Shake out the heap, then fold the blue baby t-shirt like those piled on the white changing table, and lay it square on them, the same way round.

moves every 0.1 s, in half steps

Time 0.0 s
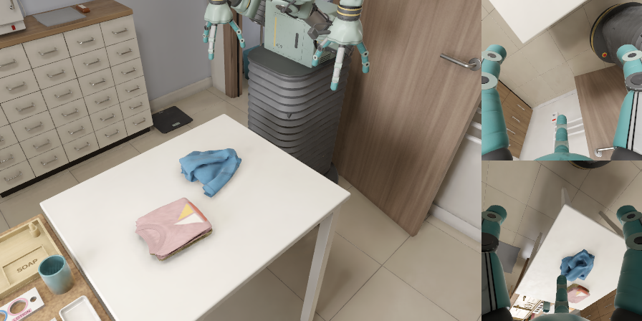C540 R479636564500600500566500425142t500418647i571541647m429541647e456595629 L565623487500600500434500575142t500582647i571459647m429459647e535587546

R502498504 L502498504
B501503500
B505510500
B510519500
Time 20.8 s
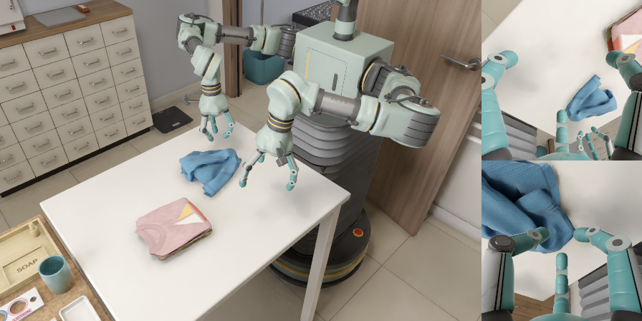C540 R477682497506600494568500573037t500473647i523513646m477513646e455623569 L512664427482598496419483443118t500568647i558467647m442467647e591618420

L495498517503500497500t500495500i490506500m510506500
R501496501499496501500 L494498519t500495500i490505500m510505500
R500496503500496500500 L492500520503502497500t500493500i490505500m510505500
R502498504500494500500 L489500523t500492500i490505500m510505500
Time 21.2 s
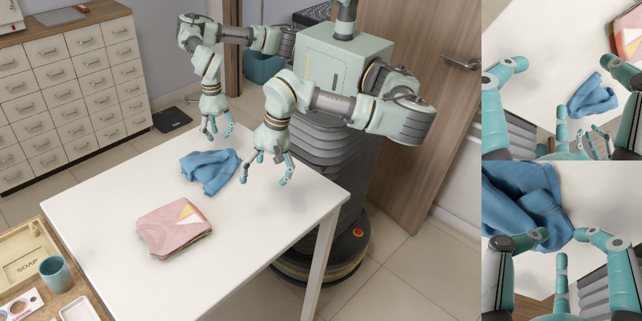C540 R477682497506600493567501575037t500473647i523513646m477513646e455623569 L511664429483599497419484443098t500562647i547472647m453473647e589618420

L490500526503500497500t500492500i490506500m510506500
R501498501500494500500 L488500527503500497500t500492500i490506500m510506500
R501498501500494500500 L488502530504500496500t500491500i490506500m510506500
R501498501499492501500 L486504533t500491500i489506500m511506500
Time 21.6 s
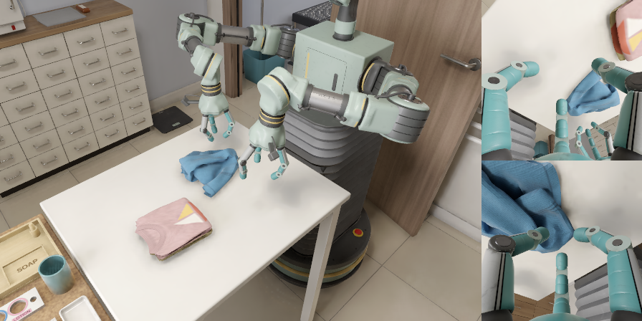C540 R477682498506600494564501577037t500473647i523513646m477513646e455623569 L508664434485599499419487443070t500549647i534480647m466480647e586617422

R501498501499492501500 L484506534504500496500t500489500i489506500m511506500
R501498501499492501500 L483506539504500496500t500488500i494504500m506504500
R501498501500492500500 L483508539504500496500t500488500i495503500m505503500
R501498501500492500500 L482510543504502496500t500487500i496502500m504502500
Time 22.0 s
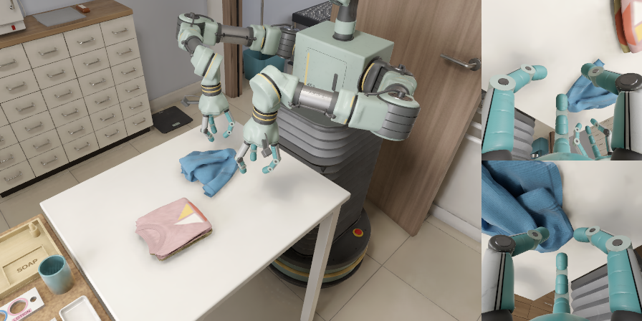C540 R477682497506600493560502580037t500473647i523513646m477513646e455623569 L505666440488599501418491443047t500535647i526485647m474485647e581616424

R501500501500492500500 L482512543504502496500t500496499i494504498m506504498
R503500500499492501500 L480514545504500496500t500489496i484509493m516509493
R503500500499492501500 L480516545504500496500t500496499i497502499m503502499
R504500501499492501500 L479518546504500496500t500490498i492505497m508505497
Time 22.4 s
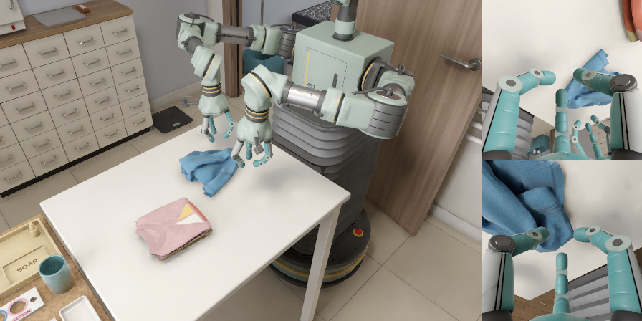C540 R477683497506600493557502582037t500473647i523513646m477513646e455623569 L502669447491600503418494443026t500526645i516491644m484491644e576617426

R503500503500492500500 L479520546504500496500t500501502i508495503m492495503
R501502501500492500500 L479522546
R501502501500494500500 L479524543503500497500
R501502501 L480526542
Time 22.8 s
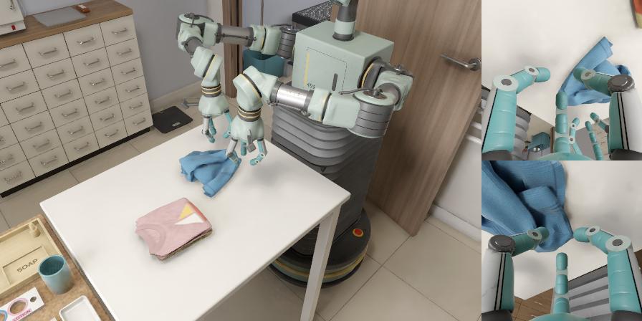C540 R477683497506600494553502585037t500473647i523513646m477513646e455623569 L499673455493600505418497443036t500526647i522487646m478487646e570618429

R503502500499496501500 L482526540503500497500
R503502500 L483526542
R503504500500496500500 L483526539
R503504500 L484526537
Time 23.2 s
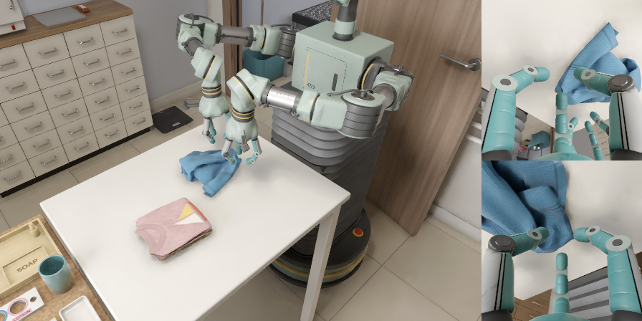C540 R477684497506600493551503586037t500473647i523513646m477513646e455623569 L495678461494600506418499443037t500527647i523486646m477486646e565621431

R503506500 L484526534
R503508500 L484528534
R506514500 L486530533
R506518500 L488534530
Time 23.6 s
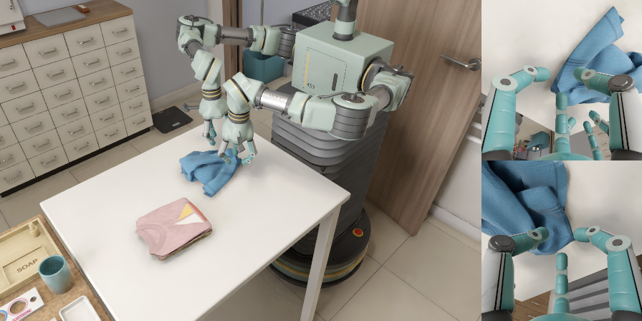C540 R477686497506600494551502586037t500473647i523513646m477513646e455624569 L493683467494600506418499443037t500527647i523486646m477486646e560623433

R507522498 L488534527
R506522497 L491532522501500501500
R506522497 L492532520e480522509
R504522498 L495530514
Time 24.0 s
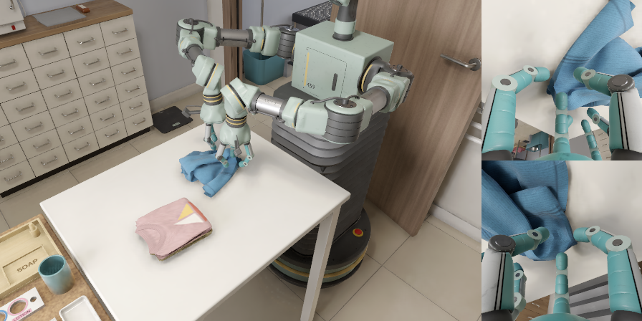C540 R478690497506600494551502586037t500473647i523513646m477513646e454627568 L491689471494600506418499443037t500527647i523486646m477486646e557627435

R504520498 L496528510
R504518498 L499524507
R504516498 L499522504
R504516498 L499520504
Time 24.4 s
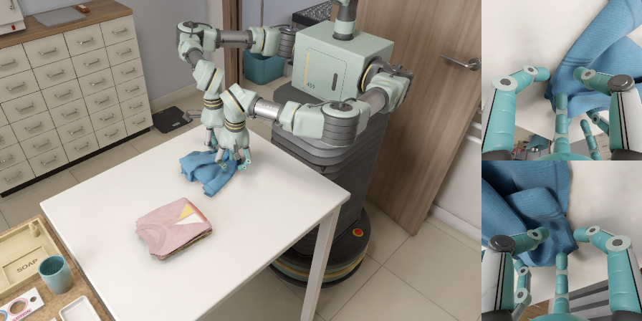C540 R478694496506600494551502586037t500473647i523513646m477513646e454629567 L490693472494600507418499443037t500527647i523486646m477486646e556630435

R504514498 L499518504
R504512498 L500516503
R503512500 L500514503
R503510500 L501512501
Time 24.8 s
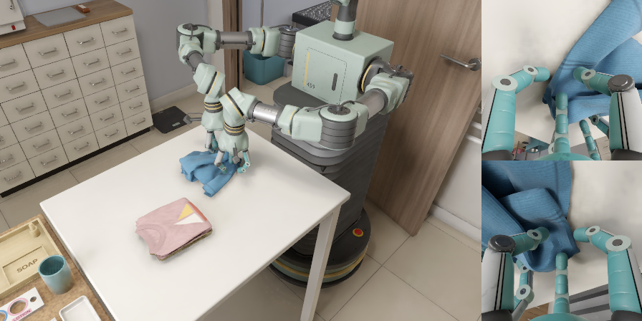C540 R478696496506600494551502586037t500473647i523513646m477513646e454630566 L489696472494600507418499443037t500527647i523486646m477486646e555632436

R503510500 L501510501
R503508500 L501510501
R503508500 L503508503
hold
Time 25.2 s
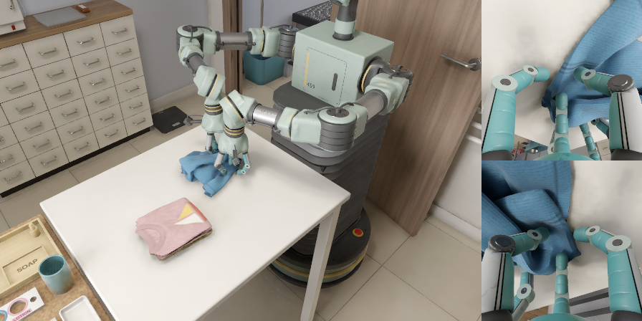C540 R478698496506600494551502586037t500473647i523513646m477513646e454632566 L489698472494600507418499443037t500527647i523486646m477486646e555634436

L503502500
hold
L503498500
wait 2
R503498500 L503500500
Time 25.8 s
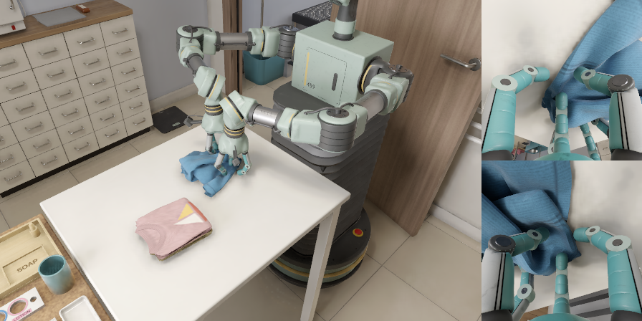C540 R478699496506600494551502586037t500473647i523513646m477513646e454632566 L489699472494600507418499443037t500527647i523486646m477486646e555634436

R503502500 L503502500
R503504500 L503506500
R503508500 L503506500
R503506500 L503508500
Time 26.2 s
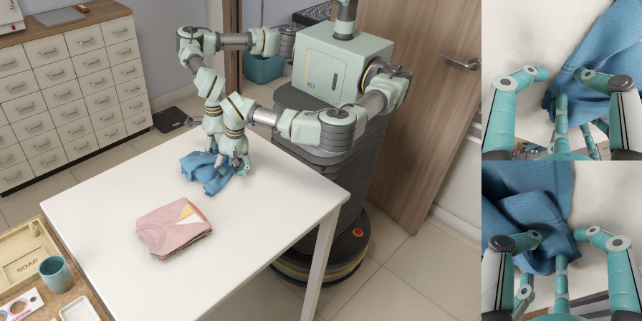C540 R478699496506600494551502586037t500473647i523513646m477513646e454632566 L489699472494600506418498443037t500526646i523486646m477486646e555635436

R503506500 L503508500t500501500m500500501
Ri501500501
Lm499500501
Li501500501
Lt500501501
hold
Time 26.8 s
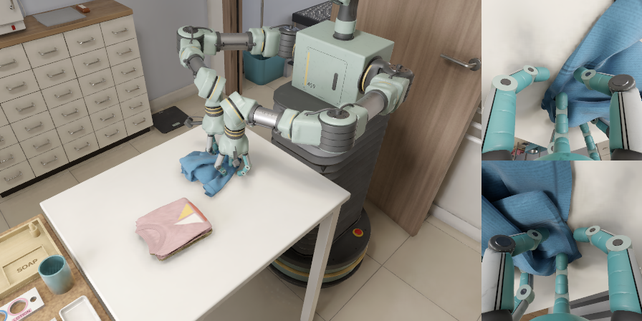C540 R479700496506600494551502586037t500473647i523513646m477513646e454633566 L489699472493600506418498443037t500526646i523487646m477487646e555635435

Rt500501500i501501502
Rt500505500i497498501m503498500 L503506500t500496500i497502500m504502500
R503500500 L503502500i496502500
Rt500505500i496498501 Lt500495500m504503500
Rt500505500i496498500m504498500 Lt500496500i496502500m504503500
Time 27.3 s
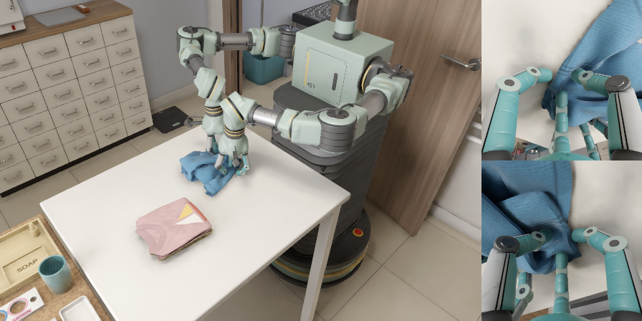C540 R478699496506600494551502586030t500478647i520512647m480512646e454632566 L489699472493600507418498443029t500522646i520488646m480488646e555635436

Rt500505500i496498500 L504502501t500496500i496502500m504503500
Rt500506500i496497500m504498500 Lt500496500i496502500m504503500
Rt500506500i496498500m504498500 Lt500496500i496502500m504502500
Rt500506500i496498500m504498500 Lt500496500i496503500m504502500
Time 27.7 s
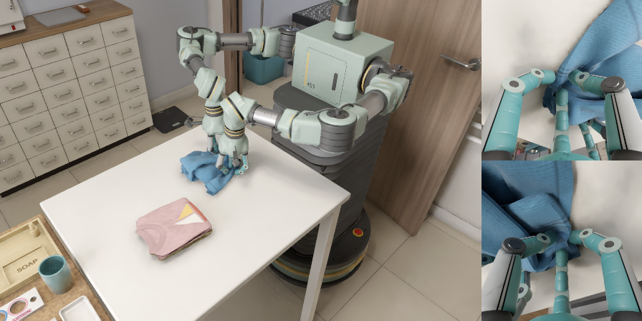C540 R479700496506600493551503586018t500485647i515509646m484510646e454633566 L489699472493600507418498443020t500518646i515491646m484491647e555635436

Rt500506500i496498500m504497500 L503502500t500496500i496503500m504502500
Rt500506500i496498500m504497500 Lt500495500i496503500m504503500
Rt500506500i496497500m504497500 Lt500495500i496502500m505503500
Rt500506500i496497500m505497500 Lt500495500i496502500m505503500
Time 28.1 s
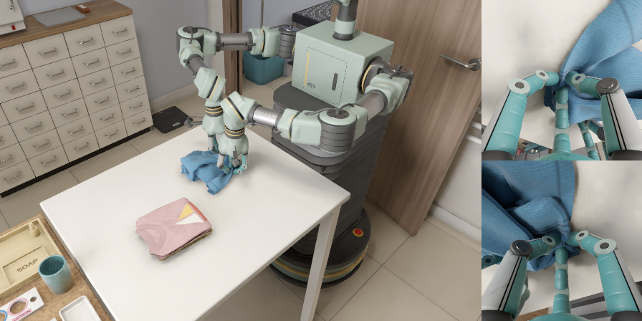C540 R479699496506600493551503586008t500491647i511507647m487507647e454633566 L489699472494600507418498443011t500513647i511494647m487493647e555635436

Rt500506500i496497500m505497500 Lt500495500i495503500m505503500
Rt500503499i495497499m506497499 Lt500495500i495503500m505503500
Rt500501499i494496499m507496499 Lt500494499i494503499m504502499
Rt500501498i494496499 Lt500494500i493504499m501501499
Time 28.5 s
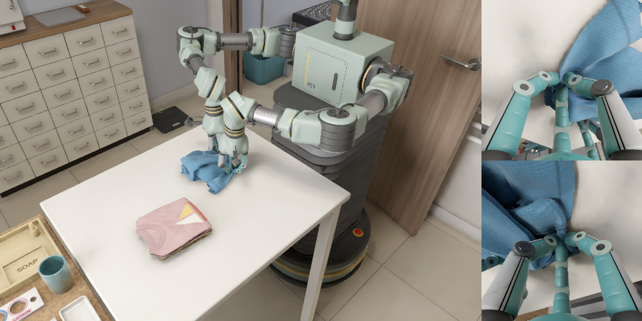C540 R479699496506600493551503586005t500492648i510506648m489506648e454633566 L489699473493600507418498443006t500510647i509494648m489494648e555635436

R501502501t500504498i497498498m504498498 Lt500498499i496503498m503502498
R501502501t500514493i486492490m515491490 Lt500489494i484510490m516509491
Rt500523486i475485480m526485480 Lt500479487i473516479m527515482
Rt500529481i468481472m532481472 Lt500473482i466520470m533519473
hold
Rt500527482
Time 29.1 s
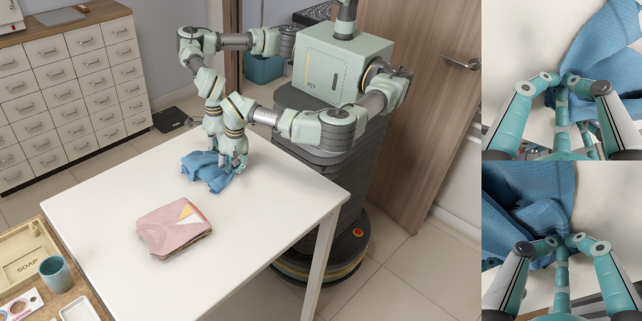C540 R479699496506600493551503586002t500494647i508507647m492506647e454633566 L489699472494600507418498443002t500508647i508495648m491495647e555635436

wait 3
R501498501 L504500501
R501488501e500490497 L504490501e494492503
R501472501e500474497 L503476500e494476503
R501452501e500456497 L501456501e494458503
R504438501e500444497 L501438501e496444504
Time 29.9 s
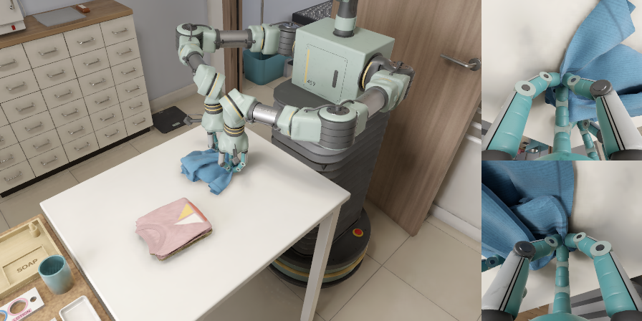C540 R478697496506600494551502586002t500494647i508507647m492506647e454629566 L489697472494600507418499443002t500508647i508495648m491495647e555631436

R504428501e501438499 L503428503e497440503
R504434501e501444496 L504434501e497444503
R503440500e501448496 L503442500e497450503
R503450500e501454496 L503450500e496456502
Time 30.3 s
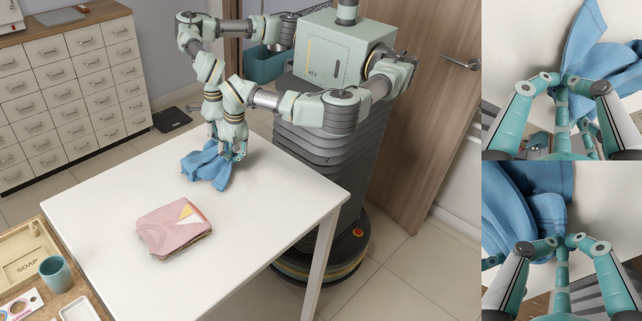C540 R479685496506600494551502586002t500494647i508507647m492506647e454619566 L490685472494600506418499443002t500508647i508495648m491495647e555621436

R501450501e501454496 L503450500e496456502
R501450501e500452497 L501448501e496456502
R501444501e500448497 L501442501e496452502
R503440500e501444496 L503440500e496448502
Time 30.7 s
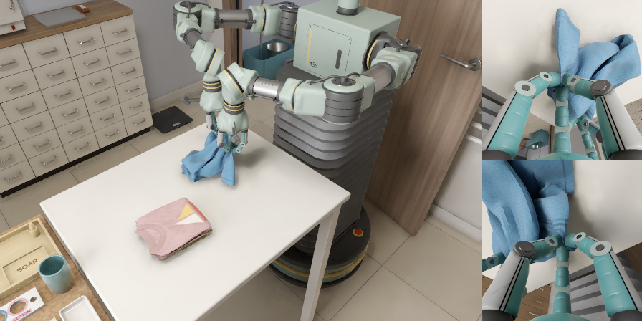C540 R479677496506600494551502586002t500494647i508507647m492506647e454611566 L489677472494600507418499443002t500508647i508495648m491495647e555612436

R503440500e501446496 L504442501e496448502
R503448500e501450496 L504448501e496452502
R503460500e500460494 L504460501e496464502
L503476500
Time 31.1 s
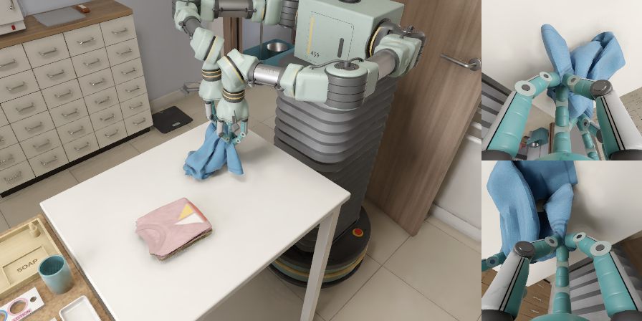C540 R479668496506600494551502586002t500494647i508507647m492506647e454602566 L489668472494600506418499443002t500508647i508495648m491495647e555604436

hold
hold
hold
hold
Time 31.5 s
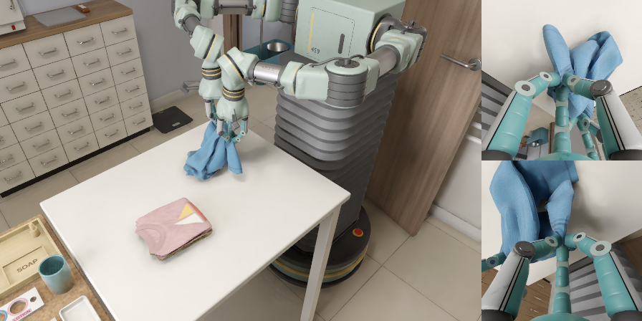C540 R479668496506600494551502586002t500494647i508507647m492506647e454601566 L489668472494600507418499443002t500508647i508495648m491495647e555603436

hold
hold
hold
hold
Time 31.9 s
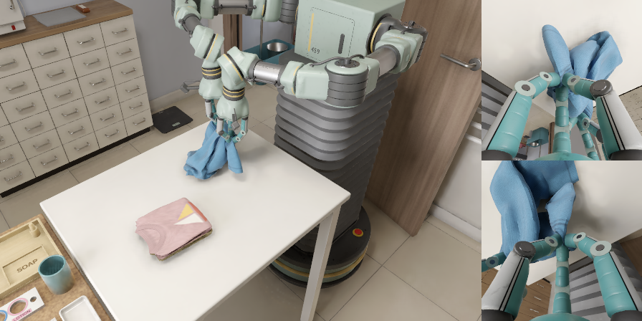C540 R479668496506600494551502586002t500494647i508507647m492506647e454600566 L489668472494600507418499443002t500508647i508495648m491495647e555603436

hold
hold
hold
hold
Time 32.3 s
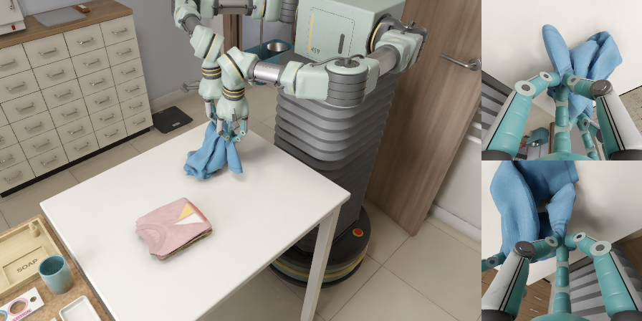C540 R479668496506600494551502586002t500494647i508507647m492506647e454600566 L489668472494600507418499443002t500508647i508495648m491495647e555603436

hold
hold
hold
hold
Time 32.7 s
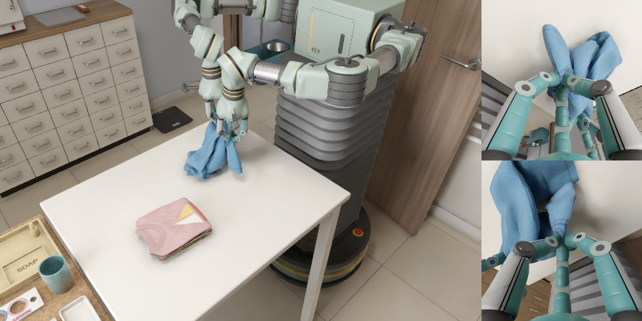C540 R479668496506600494551502586002t500494647i508507647m492506647e454600566 L489668472494600507418499443002t500508647i508495648m491495647e555603436

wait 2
R501492501499504501500 L503492500500498500500
R500486500499508501500 L504486498500494500500
R500480500497512500500 L506482497501490501500
R501476499497514500500 L507480496500488503500
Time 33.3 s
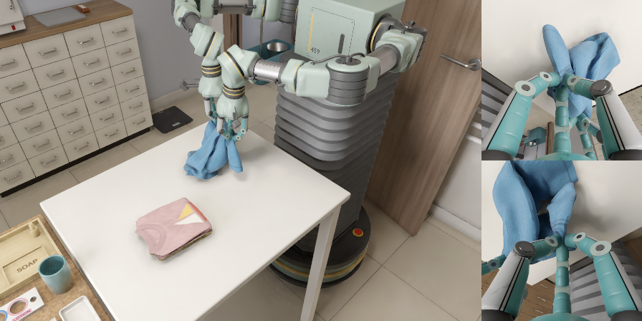C540 R478666496506600492555503584002t500494647i508507647m492506647e454600566 L490666472494600507420499440002t500508647i508495648m491495647e555601435

R500474497497516500500 L508478494502486504500
R501472496497516500500 L510474493502486504500
R498470496496518499500 L511470491502484504500
R500466497496520499500 L511468491502482504500
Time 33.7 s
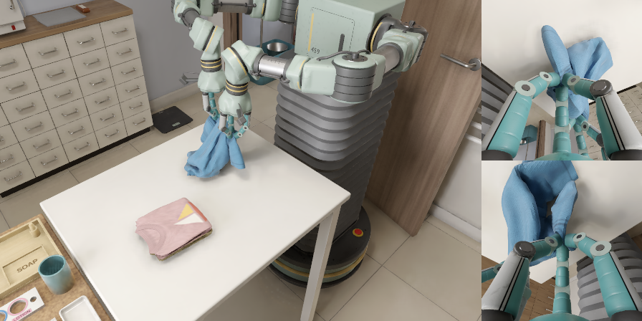C540 R478662495505599490563505578002t500494647i508507647m492506647e454598567 L491662471491599507425497434002t500508647i508495648m491495647e558599434

R498462496496522499500 L512464490502478504500
R498458496496524499500 L514460488502476504500
R498454496494526497500 L515454484502476507500
R500448494493530499500 L516452485502474507500
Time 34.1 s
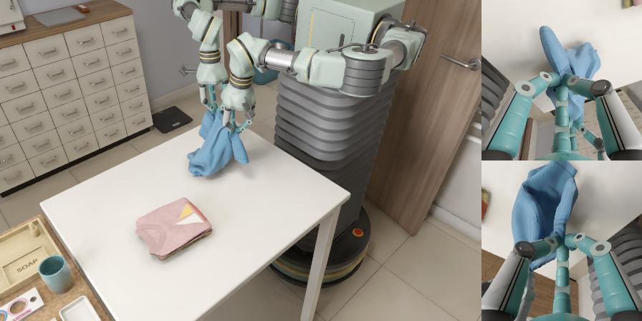C540 R477656494505599487572506570002t500494647i508507647m492507647e454596569 L492657469488599506433496426002t500508647i508495648m491495647e561594432

R500444494491532497500 L519446482502472507500
R498440493491532497500 L521442481502470507500
R498436493491534497500 L522438479503470508500
R498432493491534497500 L522436477502470510500
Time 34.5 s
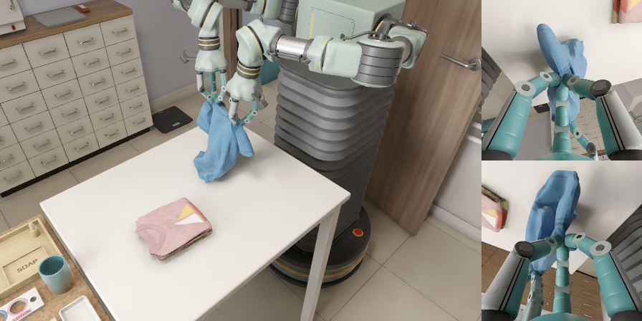C540 R476646492503598481584508553002t500494647i508507647m492507647e454593571 L495647465482598505448495415002t500508647i508495648m491495647e567587430

R500430492490534499500 L525434477502468510500
R501428490490534499500 L526432475502468510500
R505428486490534499500 L527430474502468510500
R509428484490534499500 L529430472502470510500
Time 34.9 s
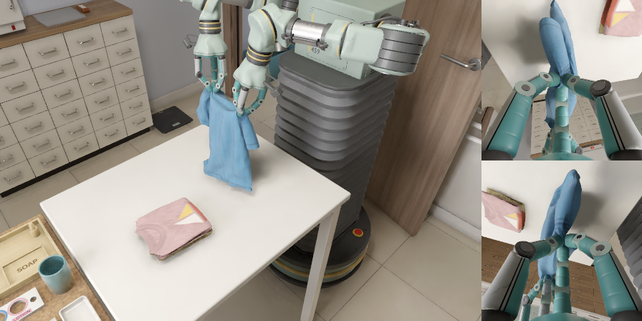C540 R476634490499597475593510535002t500494647i508507647m492507647e455588571 L498636461475597502465493406002t500508647i508495648m492495647e575580428

R511428483490532499500 L529430472502470510500
R513428480490530499500 L529430472502472510500
R515432478490528499500 L527432474502474510500
R516436477490526499500 L527436474502476510500
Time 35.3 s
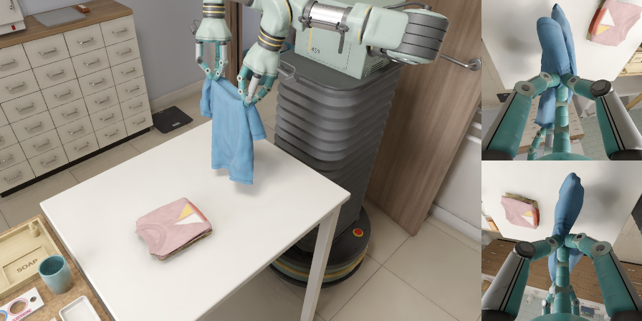C540 R478623486495595470598511518002t500494647i508507647m492507647e457582569 L502625456469595499481493402002t500508647i508495648m492495647e583573427

R515440478490524499500 L526440475500478508500
R515442481490524499500 L525444477500480508500
R514446483492520500500 L523448478499482507500
R512452484492518500500 L522452479499482507500
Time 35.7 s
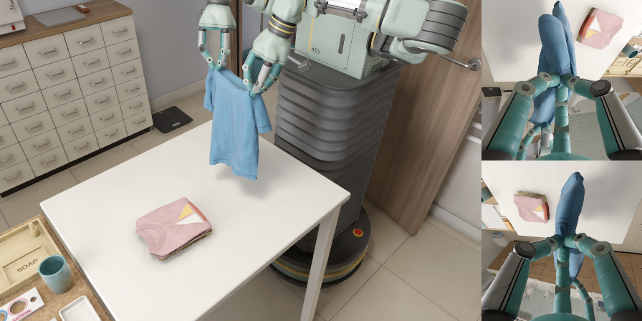C540 R480614483491594466599511505002t500494647i508507647m492507647e460577566 L505616452465594496493493401002t500508647i508495648m492495647e590568427

R511458485494516500500 L521458481500484506500
R511462488494516500500 L518462484500486506500
R510464490494514500500 L516464485500488506500e523482505
R510466490494512500500 L515468487499488504500
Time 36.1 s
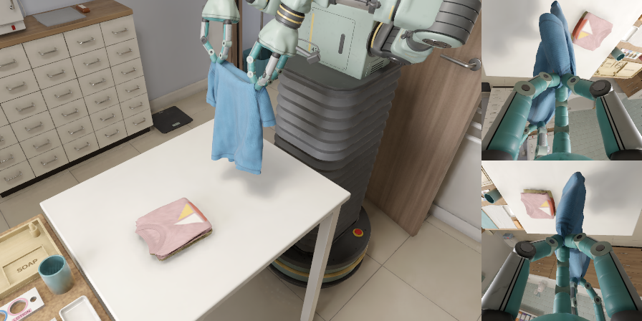C540 R482608480489592463599511496002t500495647i508507647m492507647e462573564 L508610449462592493501493400002t500508647i508495648m492495647e595565428

R505476494 L512476490
hold
hold
hold
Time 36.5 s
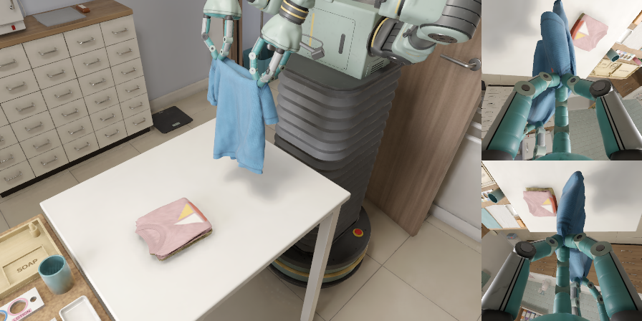C540 R482606479488592463599510493002t500495647i508507647m492507647e463571562 L509607448461592492504493400002t500508647i508495648m492494647e597563428

R499498504
hold
hold
hold
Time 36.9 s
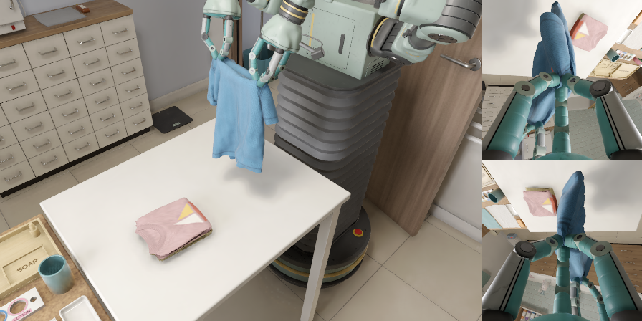C540 R482606479488592463599510493002t500495647i508507647m492507647e463571562 L509607448461592492504493400002t500508647i508495648m492494647e597563428

hold
hold
hold
hold
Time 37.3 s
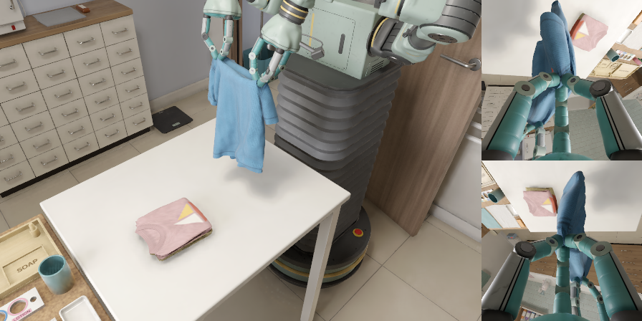C540 R482605479488592463599510493002t500495647i508507647m492507647e463571562 L509607448461592492504493400002t500508647i508495648m492494647e597563428

hold
hold
hold
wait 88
R505466510510500504500 L509476508495502490500
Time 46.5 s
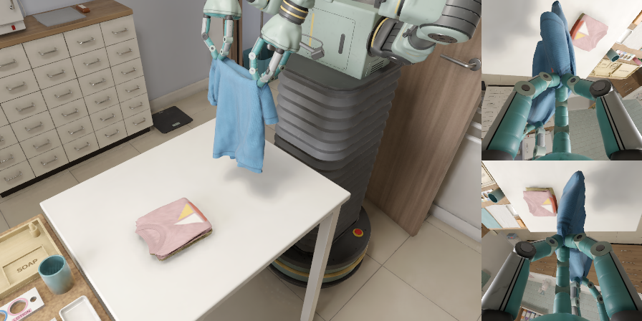C540 R482605479488592463599510493002t500495647i508507647m492507647e463571562 L509607448461592492504493400002t500508647i508494648m492494647e597563428

R513430515519500506500 L513452515494502480500
R522392521527500509500 L519422523491502472500
R522392521529498508500 L518422522491502472500
R491466495521498506500 L490488493492502479500
